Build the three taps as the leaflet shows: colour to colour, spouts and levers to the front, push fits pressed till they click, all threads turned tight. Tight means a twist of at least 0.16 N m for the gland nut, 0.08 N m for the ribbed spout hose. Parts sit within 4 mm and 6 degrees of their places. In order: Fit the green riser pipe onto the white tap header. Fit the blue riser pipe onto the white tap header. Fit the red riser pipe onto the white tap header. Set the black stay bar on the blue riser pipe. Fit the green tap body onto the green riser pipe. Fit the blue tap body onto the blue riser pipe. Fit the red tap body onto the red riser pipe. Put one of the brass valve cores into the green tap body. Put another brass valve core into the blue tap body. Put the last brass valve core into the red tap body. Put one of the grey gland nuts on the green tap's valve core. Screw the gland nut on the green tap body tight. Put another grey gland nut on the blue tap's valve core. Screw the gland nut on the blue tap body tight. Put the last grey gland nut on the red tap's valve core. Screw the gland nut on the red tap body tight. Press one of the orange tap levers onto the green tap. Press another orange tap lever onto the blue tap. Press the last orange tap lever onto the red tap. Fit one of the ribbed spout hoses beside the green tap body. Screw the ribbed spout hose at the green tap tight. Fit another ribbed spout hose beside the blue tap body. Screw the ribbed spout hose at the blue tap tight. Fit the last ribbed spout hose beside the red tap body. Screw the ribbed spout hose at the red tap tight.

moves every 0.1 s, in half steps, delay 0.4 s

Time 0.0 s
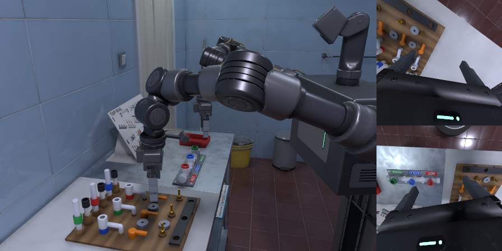C519 R515607534500600500504500400110e541531588 L475611432500600500504500400110e527530398

hold
R500496500 L500496500
R500488500e500488500 L500488500e500488500
R500474500e500474500 L500476500e500476500
R500462500e500462500 L502462500e500462498
R502452500e500456500 L502452498e500456500
R502442500e502448500 L502442498e502448500
R500442500e502448500 L500442500e502448502
R500450498e500450498 L500448500e502450502
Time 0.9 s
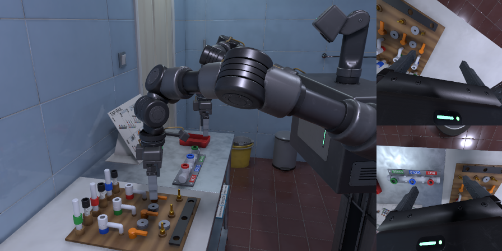C519 R514605534500600500504500400110e541529588 L475609432500600500504500400110e527527398

R500454498e500454500 L500454500e500454502
R500458500e500456500 L500458500e500456500
R500456500e500456500 L500456500e500456500
R500458500e500458500 L500458500e500456500
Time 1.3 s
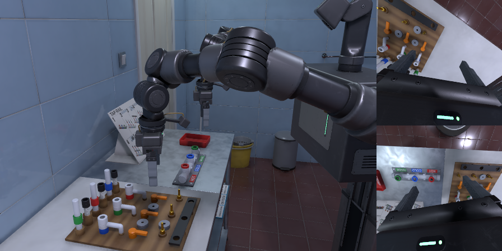C519 R515595534500600500504500400110e541519588 L475598432500600500504500400110e527518398

R500456500e500456500 L500454500e500456500
R502458500e500458500 L500458500e500458500
R502456500e500456500 L500456500e500456500
R500456500e500456500 L500458498e500456500
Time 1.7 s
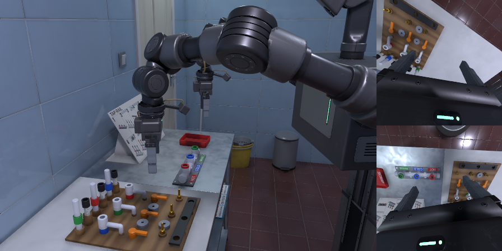C519 R515586534500600500504500400110e541510588 L475590432500600500504500400110e527509398

R500456500e498456500 L500456500e500456498
R500456498e498456500 L500454500e500456500
R500454498e500454500 L500454500e500454500
R500454500e500454500 L500454498e500454500
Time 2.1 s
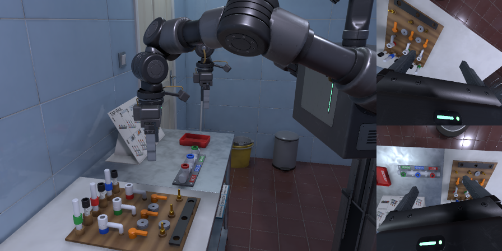C519 R515577534500600500504500400110e541502588 L475581432500600500504500400110e527500398

R500458500e500456500 L502460498e498456498
R502468500e498462502 L500468500e497462497
R500480500e498474502 L500480500e497476497
R500492500
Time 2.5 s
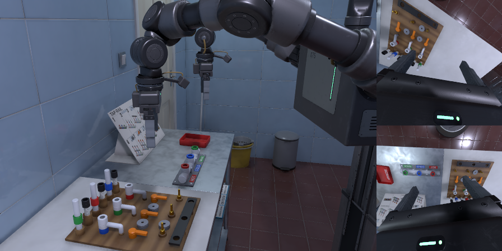C519 R515569534500600500504500400110e541493588 L475572432500600500504500400110e527492398

hold
hold
hold
L502498500
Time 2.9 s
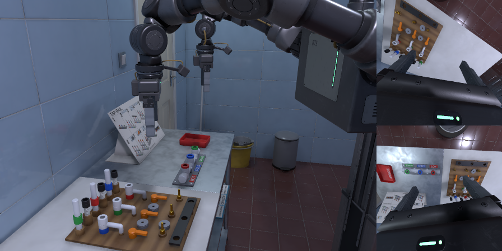C519 R515562534500600500504500400110e541486588 L475565432500600500504500400110e527484398

hold
B500500497
B500500490
B501500481
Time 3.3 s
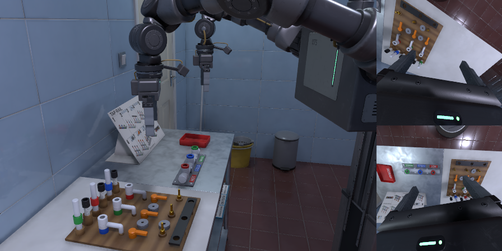C519 R515562534500600500504500400110e541486588 L475566432500600500504500400110e527484398

B501500472
R501500504 L501498506 B502500464
R503500507 B502500456
B502500449
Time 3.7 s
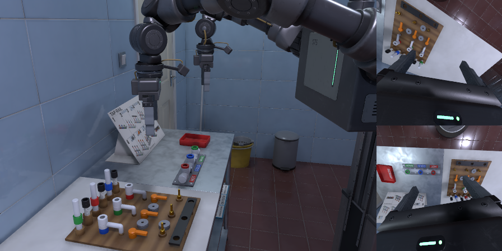C519 R515562534500600500504500400110e542486589 L475566432500600500504500400110e526484399

B502500443
B503500436
B503500431
L502500502 B503500425
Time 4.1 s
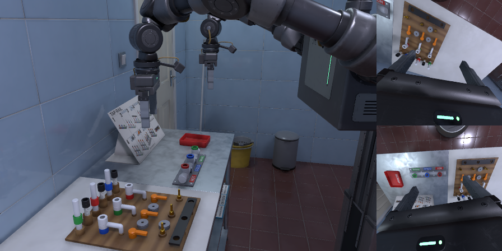C519 R522562546500600500493500400110e554486597 L471565449500600500493500400110e519484410

B504500421
B504500419
B504500415
R502498500 L500498500 B504500414
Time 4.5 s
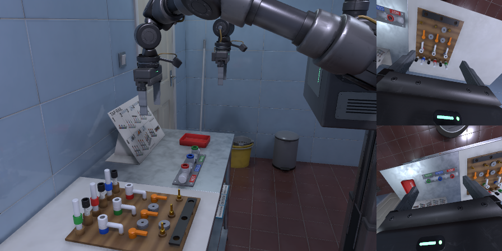C519 R537562564500600500475500403110e577486609 L469565477500600500475500403110e509484430

R504498499 B504500414
B503500413
B503500415
B504500418
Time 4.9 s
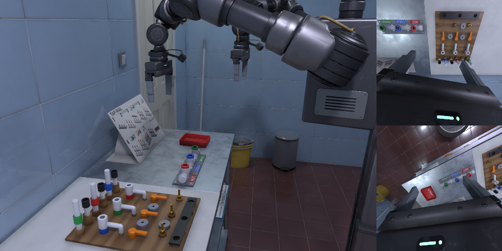C519 R560562584500600500453500412110e610486617 L475566515500600500453500412110e502484460

B504500420
B504500423
B503500428
B503500435
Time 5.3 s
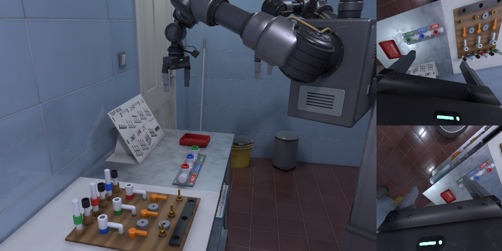C519 R590562597500600500433500426110e646486617 L490566552500600500433500426110e503484492

R498498498 B503500440
L499498496 B503500446
B502500453
L497500497 B501500461
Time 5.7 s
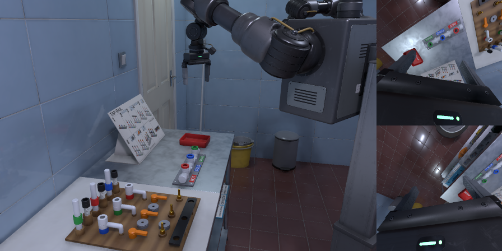C519 R618562603500600500418500443110e678486610 L510566581500600500418500443110e509484519

R496500499 B501500469
B501500478
L497500497 B501500487
R496500499
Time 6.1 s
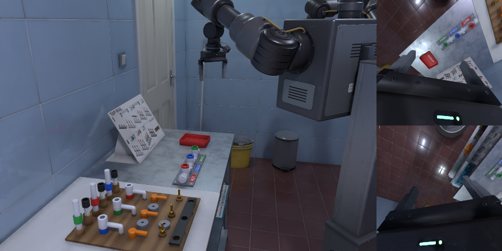C519 R637562603500600500411500455110e698486600 L527565597500600500411500455110e518484538

hold
L496500499
hold
hold
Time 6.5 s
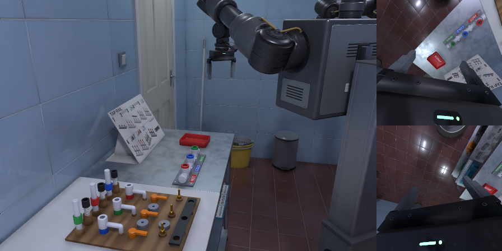C519 R647562602500600500407500463110e707486595 L538565605500600500407500463110e523484545

hold
L490504488500506500460
L475510472500512500460
L459518452500520500460
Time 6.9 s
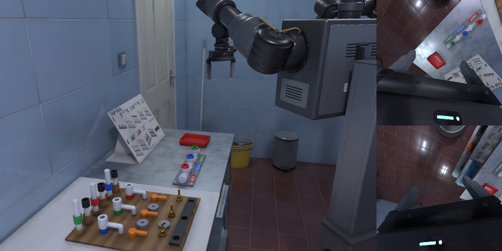C519 R647562602500600500407500463110e707486595 L537565605500600500407500463110e522484545

L447524435500526500460
L432530418500534500460
L420534405500540500465e399498427
L416536398500544500500e401500419
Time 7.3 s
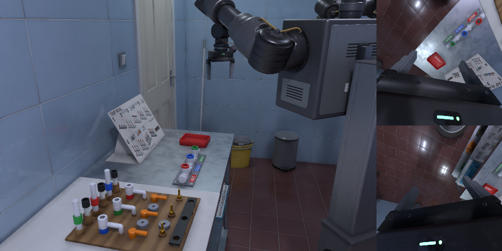C519 R647562602500600500407500463110e707486595 L536566603500600500406500467097e519484544

L416536396500544500500e408504415
L416538396498544500500e413510411
L414540395498544500500
L416538398498544500500e418534405
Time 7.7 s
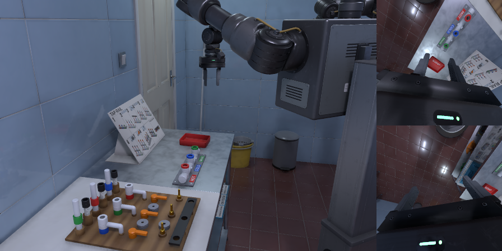C519 R647562602500600500407500463110e707486595 L523572588500600500401500488040e501484533

L416538398500544500500
L414538395500544500500
L414538395500544500500
L416538396498546500500e448546390
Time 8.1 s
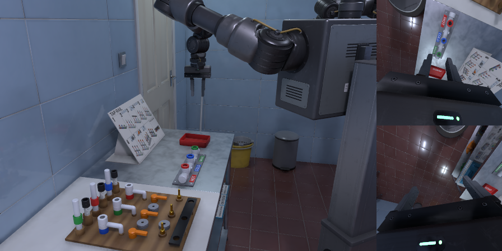C519 R647562602500600500407500463110e707486595 L507579568500600500402500518033e484486515

L418538398500546502500e455550386
L416538398500544502500
L416538398500544502500
L416538398498544500500
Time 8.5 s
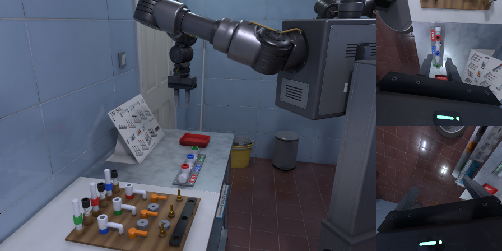C519 R647562602500600500407500463110e707486595 L490587548500600501411500546033e470493495

L415538400500544500500
L414538397500546502500
L417538400500546502500
L418538398500546502500e510562408
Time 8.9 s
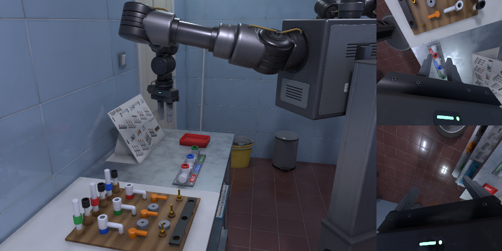C519 R647562602500600500407500463110e707486595 L474594527500600500429500570033e463503472

L416538396500544500500
L414538397500544502500
L413536399500544502500e517530442
L413538401500544502500e511516457
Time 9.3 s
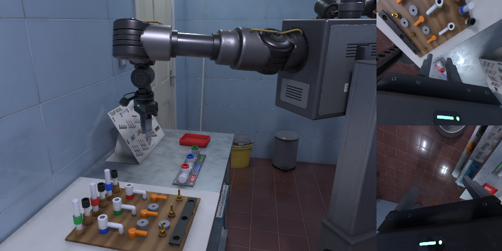C519 R647562602500600500407500463110e707486595 L459601510500600500450500586033e462514451

L415538404500542502500e508508471
L415542410500540502500
L414544416500536502500
L413546428500530502500
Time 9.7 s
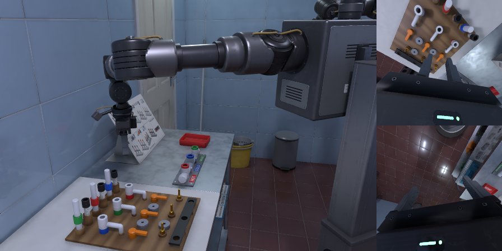C519 R647562602500600500407500463110e707486595 L441610487501600500481500598033e465524435

L417546439500524502500e484504554
L426544455502518502500e484514562
L437538468502514502500e484528562
L453530482e490528555
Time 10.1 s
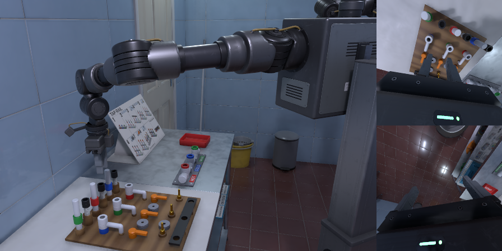C519 R647562602500600500407500463110e707485595 L427617471501600500505500600033e466525433

L468524489500504502500e495530544
L482514496500502502500
hold
hold
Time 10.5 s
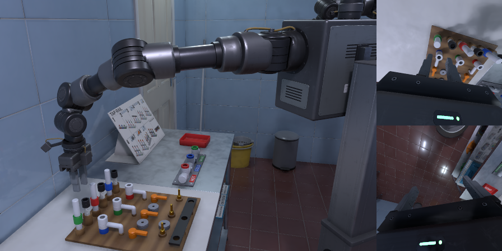C519 R647562602500600500407500463110e707486595 L411626458501600500521499598033e463527444

hold
hold
hold
L500508502
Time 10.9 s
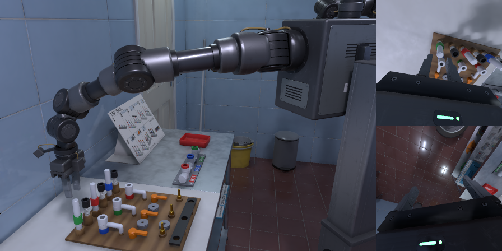C519 R647562602500600500407500463110e707486595 L406630456501600500523500597033e463531450

L502518502
L502530502
L502538500
L502550502
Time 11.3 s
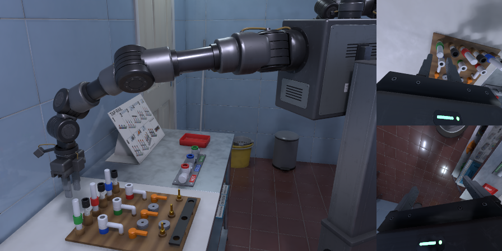C519 R647562602500600500407500463110e707486595 L406630456500600500523500597033e463531449

L502558502
L502556502
L502548500
L500536500
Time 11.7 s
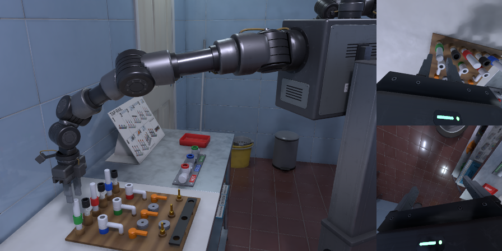C519 R647562602500600500407500463110e707486595 L406636457500600500523500597033e463534452

L502526500
L500512500
hold
L500500500
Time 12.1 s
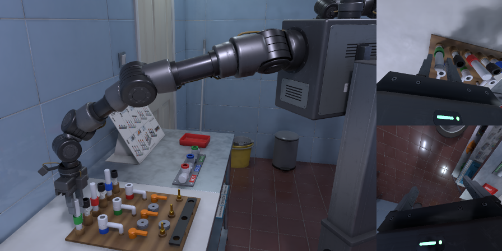C519 R647562602500600500407500463110e707486595 L407647457501600500523500597033e464542456

hold
hold
L500500500500500500466
hold
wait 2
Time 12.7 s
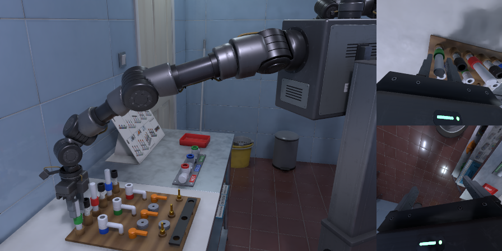C519 R647562602500600500407500463110e707486595 L407649457500600500523500597033e464546457

hold
hold
L500490500
L500476500
L498454500
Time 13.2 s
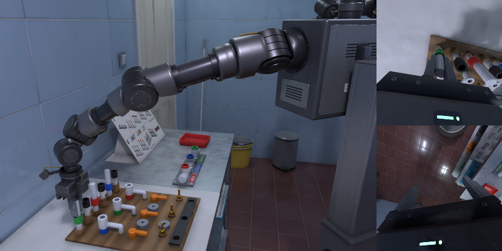C519 R647562602500600500407500463110e707486595 L407649457500600500523500597019e464546457

L500434500
L503416505
L512402513
L523402527
L534414542
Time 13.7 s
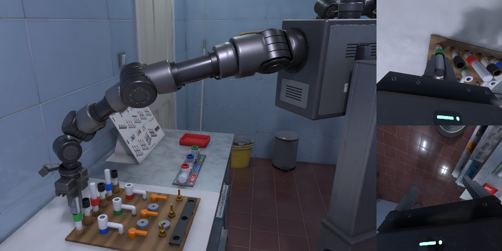C519 R647562602500600500407500463110e707486595 L406645457500600500523500597019e463541456

L546432563
L556450582
L567466598
L573480608
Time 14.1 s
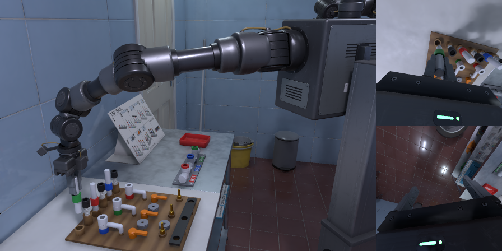C519 R647562602500600500407500463110e707486595 L408628460500600500523500597019e463529447

L576488613
L579490615
L580490614
L580490614e488492563
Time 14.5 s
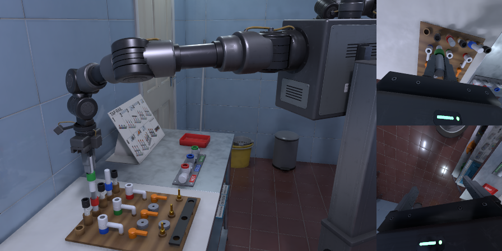C519 R647562601500600500407500463110e707486595 L418617474500600500523500597019e464524441

L578492613e490490574
L578492613
L578494611500500500500
L580494614
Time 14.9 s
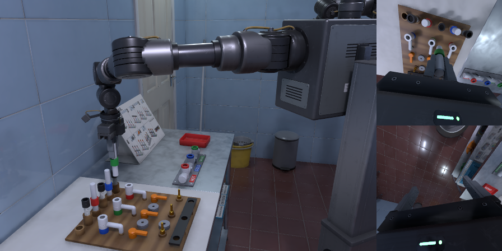C519 R647562602500600500407500463110e707486595 L433614496500600500523500597018e462524448

L578498611
L580502614
L578508611e519498613
L578510613e527490619
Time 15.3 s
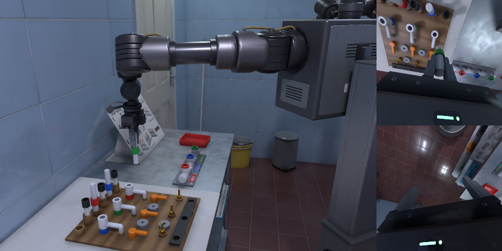C519 R647562602500600500407500463110e707486595 L449613518500600500523500597018e461522463

L578512613e535492620
L576518611e544504616
L578524611
L577526609
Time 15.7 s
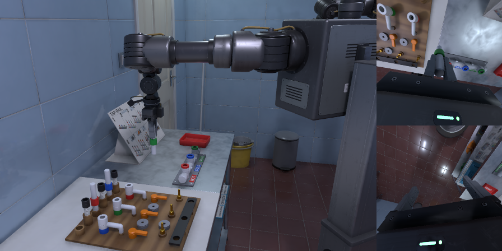C519 R647562602500600500407500463110e707486595 L464613540500600500523500597018e463523484

L576528611
L575530608
L573532606
L572536602
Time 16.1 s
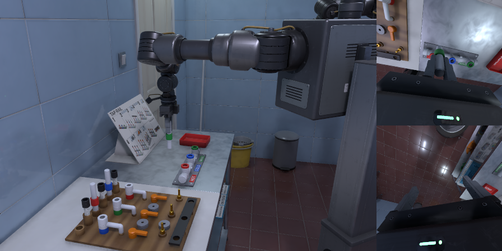C519 R647562602500600500407500463110e707486595 L479617562500600500523500597018e471523508

L564536592
L553532575
L541526558
L526520538
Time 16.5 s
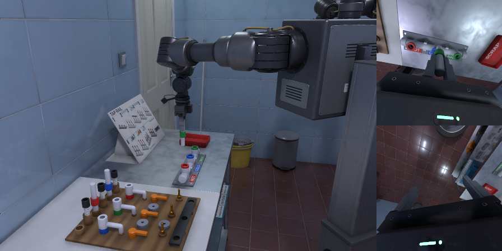C519 R647562602500600500407500463110e707486595 L493623584500600500523500597018e486528529

L513514523
hold
L502500502
hold
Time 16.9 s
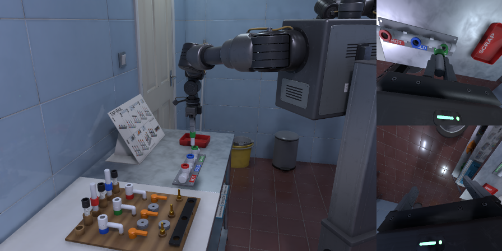C519 R647562602500600500407500463110e707486595 L504629598500600500523500597018e505535543

hold
hold
L498502498
L498508498
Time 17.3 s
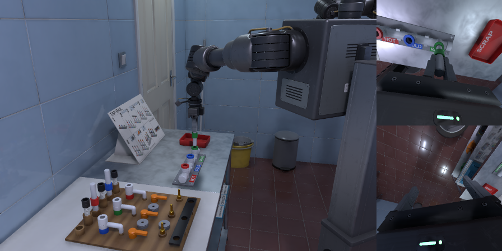C519 R647562602500600500407500463110e707486595 L506631602500600500523500597018e510537546

L498512498
L500512498
L500512498
L500512500
L500512500
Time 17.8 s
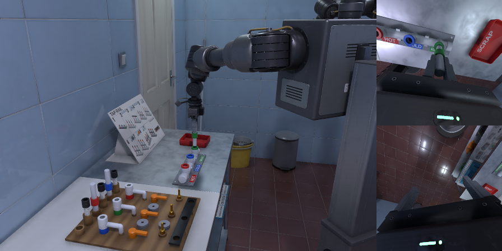C519 R647562602500600500407500463110e707486595 L506631602500600500523500597018e510537546

L500514500
L500514500
L500512500
L498512500
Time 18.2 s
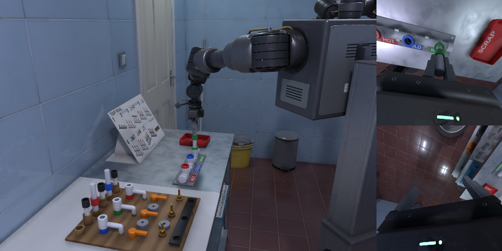C519 R647562602500600500407500463110e707486595 L506634602500600500523500597018e511539546

L498512500
L500512498
L500512500
L500512500
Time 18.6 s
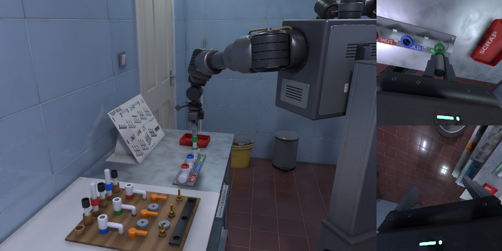C519 R647562602500600500407500463110e707486595 L506637602500600500523500597018e513541547

L498516500
L498520500
L498526500
L498530500
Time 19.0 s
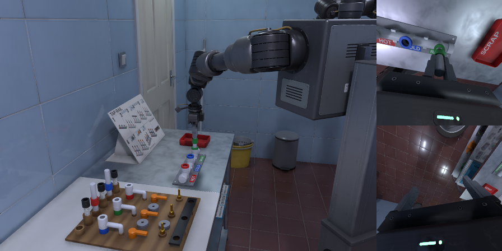C519 R647562602500600500407500463110e707486595 L506639602500600500523500597018e514543547

L498534500
L498540500
L495506505
hold
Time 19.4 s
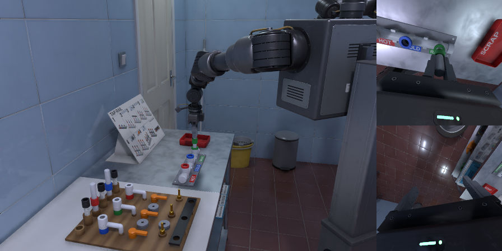C519 R648562601500600500407500463110e707486595 L506639602500600500523500597018e515543547

hold
hold
hold
hold
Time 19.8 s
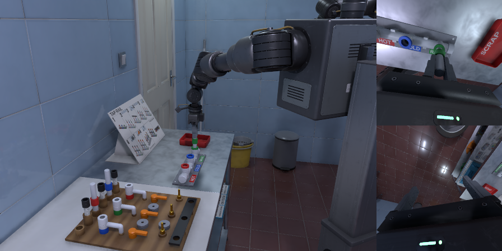C519 R648562601500600500407500463110e707486595 L506639602500600500523500597018e517544548

hold
hold
L495500505
L495498505
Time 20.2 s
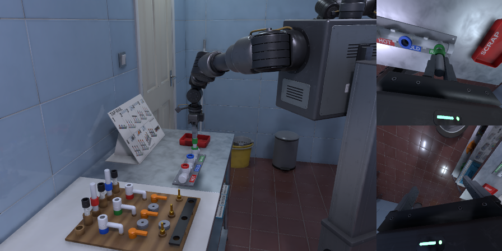C519 R647562601500600500407500463110e707486595 L506639602500600500523500597018e516544548

L495496505
hold
hold
hold
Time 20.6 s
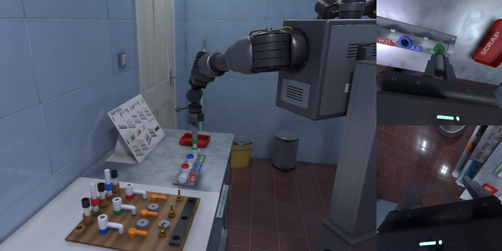C519 R647562601500600500407500463110e707486595 L506639602500600500523500597018e516543548

hold
L495494505
hold
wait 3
L500500500
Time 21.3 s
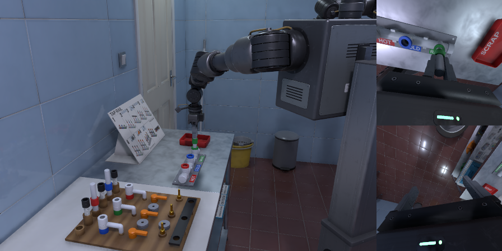C519 R647562601500600500407500463110e707486595 L506639602500600500523500597018e515543547

hold
hold
hold
L500500502500500500515
hold
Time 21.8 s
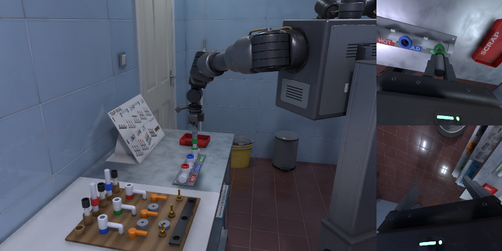C519 R647562602500600500407500463110e707486595 L506639602500600500523500597018e515543547

hold
hold
hold
L500500498
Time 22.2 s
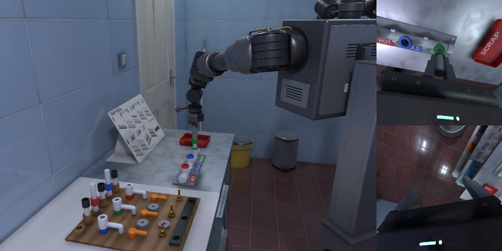C519 R647562602500600500407500463110e707486595 L506639602500600500523500597018e514543547

L498494498
L498478502
L495458503
L498442502
